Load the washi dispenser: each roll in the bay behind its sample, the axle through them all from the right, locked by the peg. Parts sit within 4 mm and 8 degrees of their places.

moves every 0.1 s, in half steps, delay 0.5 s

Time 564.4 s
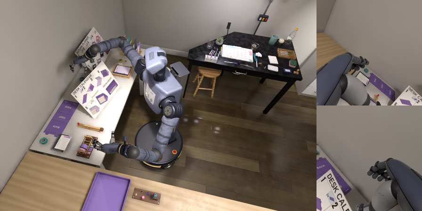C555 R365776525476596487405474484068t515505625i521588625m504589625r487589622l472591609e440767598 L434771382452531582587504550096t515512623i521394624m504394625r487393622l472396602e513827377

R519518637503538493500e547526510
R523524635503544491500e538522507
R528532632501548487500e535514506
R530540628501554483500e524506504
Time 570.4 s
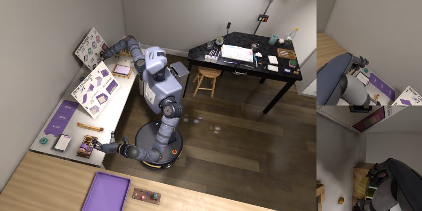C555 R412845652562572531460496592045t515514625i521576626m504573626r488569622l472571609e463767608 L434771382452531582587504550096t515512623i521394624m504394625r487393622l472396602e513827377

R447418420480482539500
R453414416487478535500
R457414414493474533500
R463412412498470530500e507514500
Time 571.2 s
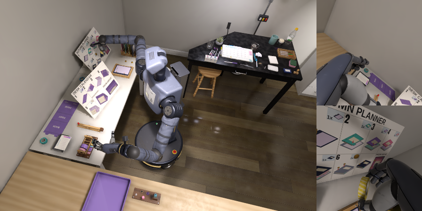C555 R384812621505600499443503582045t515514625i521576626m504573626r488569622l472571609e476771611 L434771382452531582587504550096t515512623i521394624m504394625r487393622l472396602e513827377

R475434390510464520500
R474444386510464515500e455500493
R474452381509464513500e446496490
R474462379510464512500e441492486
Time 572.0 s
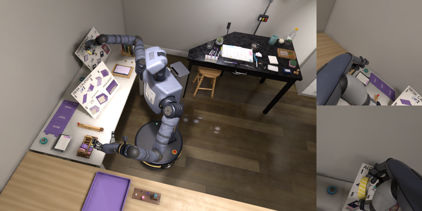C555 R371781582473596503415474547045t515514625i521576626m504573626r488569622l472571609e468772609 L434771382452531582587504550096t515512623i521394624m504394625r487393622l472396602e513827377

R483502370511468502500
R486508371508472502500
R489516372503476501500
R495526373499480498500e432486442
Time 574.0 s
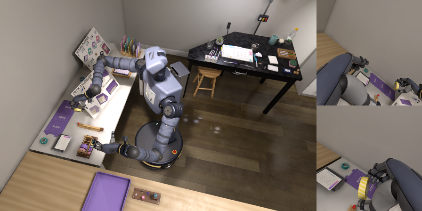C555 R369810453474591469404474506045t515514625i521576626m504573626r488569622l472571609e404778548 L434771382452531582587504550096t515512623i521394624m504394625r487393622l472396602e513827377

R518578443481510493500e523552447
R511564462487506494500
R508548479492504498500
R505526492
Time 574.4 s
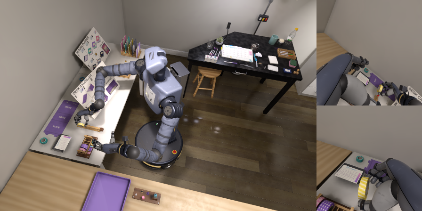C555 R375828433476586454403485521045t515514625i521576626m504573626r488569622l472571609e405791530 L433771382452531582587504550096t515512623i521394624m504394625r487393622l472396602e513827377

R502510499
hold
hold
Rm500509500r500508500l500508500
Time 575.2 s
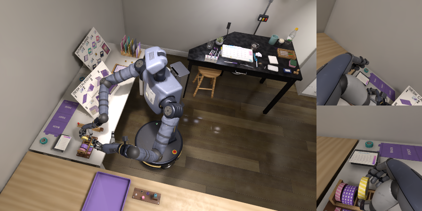C555 R380848418476579443405494531045t515514625i521576626m504573626r488569622l472571609e411805518 L434771382452531582587504550096t515512623i521394624m504394625r487393622l472396602e513827377

Rm500517498r498517498l495513496
Rm500517497r498517496l495513495
Rm500517495r498517495l496513494
Rm500517494r498516494l496512493
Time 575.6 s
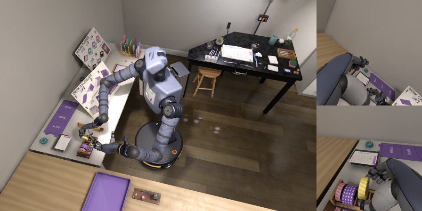C555 R380848418477579443405494531052t515514625i521576626m504588627r488583623l475580609e411805518 L434771382452531582587504550096t515512623i521394624m504394625r487393622l472396602e513827377

Rm500517493r498516493l496511493
Rm500516492r499515491l497509493
hold
R500502500
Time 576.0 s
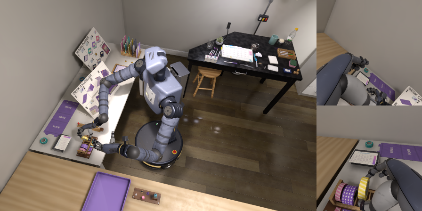C555 R380848418477579443405494531065t515514624i521576626m505613625r486608620l469602603e411805518 L434771382452531582587504550096t515512623i521394624m504394625r487393622l472396602e513827377

R500512500499500503500
R499522498499502506500
R499528498
R500528500
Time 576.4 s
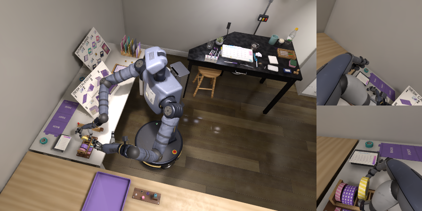C555 R380848418476579443405494531076t515514625i521576626m505634616r484628611l465615594e411805518 L434771382452531582587504550096t515512623i521394624m504394625r487393622l472396602e513827377

R501526502
R501522502e502502496
R500516500e501500497
R498510501
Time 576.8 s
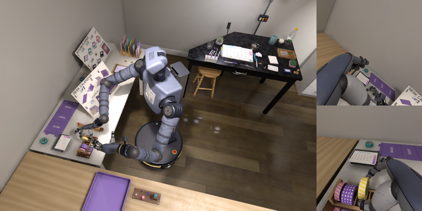C555 R379851418475578443405492531077t515514625i521576626m505637614r484631608l465615595e412806517 L434771382452531582587504550096t515512623i521394624m504394625r487393622l472396602e513827377

R500506500
hold
hold
hold
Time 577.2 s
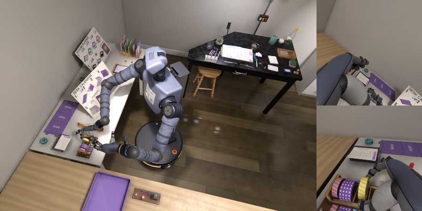C555 R379856418474578443406492532077t515514624i521576626m505637614r484631608l465615595e413809517 L434771382452531582587504550096t515512623i521394624m504394625r487393622l472396602e513827377

R501500502
hold
hold
R500502500
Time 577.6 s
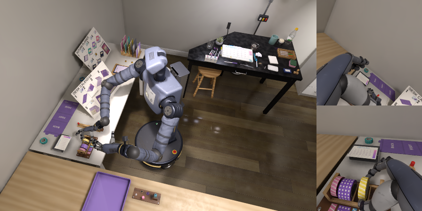C555 R379858418474578443406492532077t515514624i521576626m505637614r484631608l465615594e413809516 L434771382452531582587504550096t515512623i521394624m504394625r487393622l472396602e513827377

R500506500
R500506500
hold
R500500500
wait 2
R500502500
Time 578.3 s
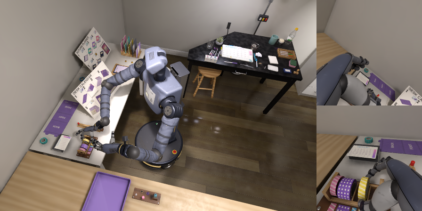C555 R379859418474578443406492532077t515514625i521576626m505637614r484631608l465615594e413809516 L434771382452531582587504550096t515512623i521394624m504394625r487393622l472396602e513827377

R500504500
R500508500
R500512500501500502500
R500512500
R500508500
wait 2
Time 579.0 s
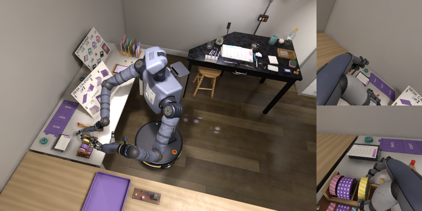C555 R379859418474578443406492532077t515514625i521576626m505637614r484631608l465616594e413810516 L434771382452531582587504550096t515512623i521394624m504394625r487393622l472396602e513827377

hold
Rt502498500i500515500m500508495r499509493l499504496
Rt503497500i500517500
Ri500517499m500508495r499508494l498504496
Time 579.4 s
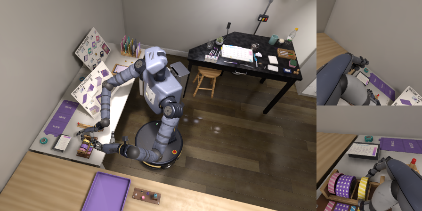C555 R379862418474578443406491532077t515514625i521576626m505637614r484631608l465616594e414811516 L434771382452531582587504550096t515512623i521394624m504394625r487393622l472396602e513827377

Rt500499500i500504499m500506495r499505496l498504495
Rt499501500i500497500m500506496r499504496l498504495
Ri500495500m500505496r500503497l499504495
Rm500503497l499504495
Rl499504495
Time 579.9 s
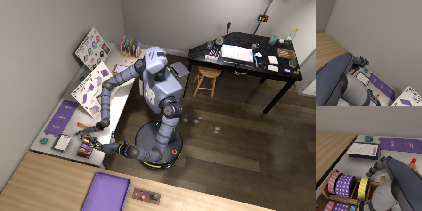C555 R379862418474578443406491532088t517513625i521588626m505644610r483638603l464618591e414811516 L434771382452531582587504550096t515512623i521394624m504394625r487393622l472396602e513827377

Rt501500500l499502497
Rt503500500
Rt504500500l500499501
Rl500498502
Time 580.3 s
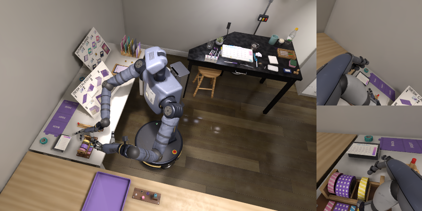C555 R379862418474578443406491532093t517512625i521590626m505652604r482644598l462622587e414811516 L434771382452531582587504550096t515512623i521394624m504394625r487393622l472396602e513827377

R501496502t496492500m500479516r503476518l505491510
R499470503t495493500m499441523r505450524l511472522
R498440504501498502500t496494500e481470512
R493410512506494501500t498495500e473452517
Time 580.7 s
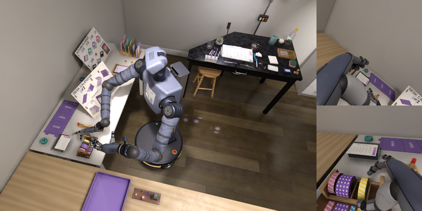C555 R379862418474578443406491532093t518512625i521589626m505653602r482645597l461625583e414811516 L434771382452531582587504550096t515512623i521394624m504394625r487393622l472396602e513827377

R490394521511492502500m500489500r501492501l502493504e468442525
R488382529517490504500r500493501l501494503e468434528
R484380534519488504500t500500499m500495500e470428531
R480380539521488503500t500502500r500496500l500498501e474422533
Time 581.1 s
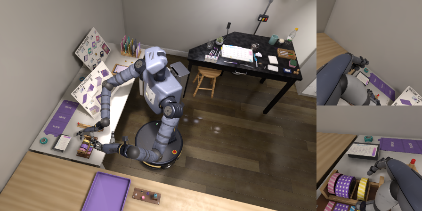C555 R379858419474578443406491532079t516506625i521589626m504611624r486608619l469606601e412808517 L433771382452531582587504550096t515512623i521394624m504394625r487393622l472396602e513827377

R480382543522486505500t500499500m500499500l500499501e479424537
R478384547525484505500t500506500i499496500m500498500e484424541
R476388551528482506500t500502500i499500500m500499500e489422538
R473390555529482505500t500506500i500497500m500498500
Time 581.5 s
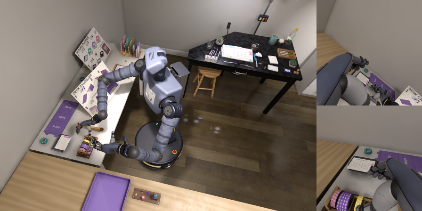C555 R377838423475582448404487526072t515503625i521589626m504592625r488593622l472594607e407798521 L434771382452531582587504550096t515512623i521394624m504394625r487393622l472396602e513827377

R473394558530480507500t500499500i500502500m501500500
R472398563533478507500m500501500
R468408568536476508500m500501500
R469422567536476508500e509448544
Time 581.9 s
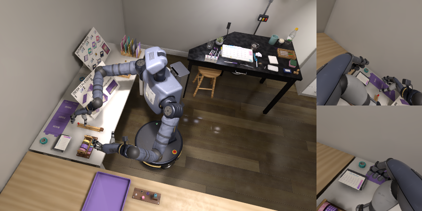C555 R373813432476588459403480513069t515504625i521588626m504589625r488589622l473591609e403782529 L434771382452531582587504550096t515512623i521394624m504394625r487393622l472396602e513827377

R471438562533478507500e510456538
R477456550528482506500e509468530
R484472539520488506500
R490486521512494504500
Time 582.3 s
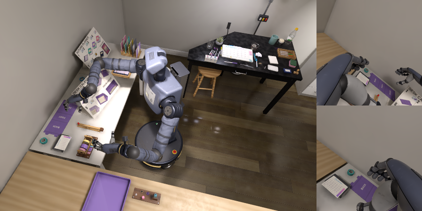C555 R367791445477594477403475494066t515506625i521588626m504588625r488589622l473591609e402768538 L434771382452531582587504550096t515512623i521394624m504394625r487393622l472396602e513827377

hold
R500498500
hold
hold
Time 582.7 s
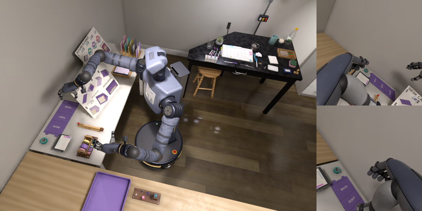C555 R361777459474596496408474472068t515506625i521588626m504588625r488589622l473591609e404758546 L434771382452531582587504550096t515512623i521394624m504394625r487393622l472396602e513827377

hold
B500500502
B500500510
B500500521
R501500497 B500500532
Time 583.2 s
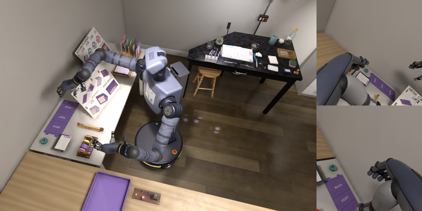C555 R360775462472596500409474468068t515506625i521588626m504588625r488589622l473591609e405757548 L434771382452531582587504550096t515512623i521394624m504394625r487393622l472396602e513827377

R501500494 L504500495 B500500542
B500500551
R503500498500498500500 B500500560
B500500566
R502498499 L503500501 B500500572
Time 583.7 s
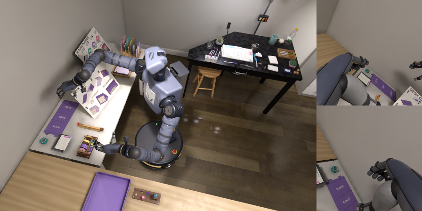C555 R361775458472596499410474466068t515506625i521588626m504588625r488589622l473591609e403757544 L436771380450531581585504552096t515512623i521394624m504394625r487393622l472396602e516827377

B500500576
B500500580
R502500499 B500500581
B500500581
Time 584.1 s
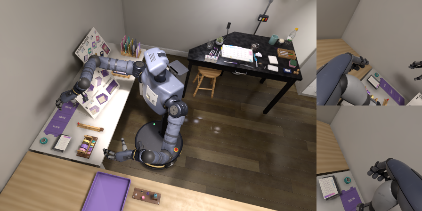C555 R367775433473596495416474453068t515506625i521588626m504588625r488589622l473591609e396757525 L453771368438531572577504564096t515512623i521394624m504394625r487393622l472396602e532827376

B500500579
B500500576
B500500571
B500500565
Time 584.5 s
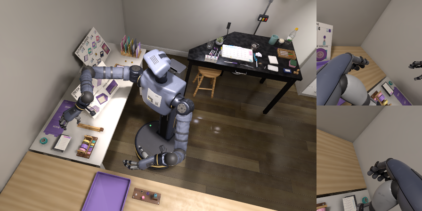C555 R383775399475596489429474435068t515506625i521588626m504588625r488589622l473591609e391757495 L482771354424531557561504579096t515512623i521394624m504394625r487393622l472396602e557827380

B500500558
B500500550
B500500540
R497500502 B500500530
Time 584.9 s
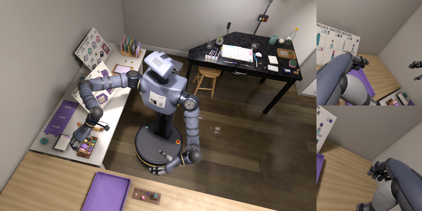C555 R411775364478596483448474419068t515506625i521588626m504588625r488589622l473591609e395757456 L518771347412531535538504592096t515512623i521394624m504394625r487393622l472396602e586827393

L496500500 B500500519
R497500502 B499500508
R495500503500502500500 L496498500 B496500501
B488500499
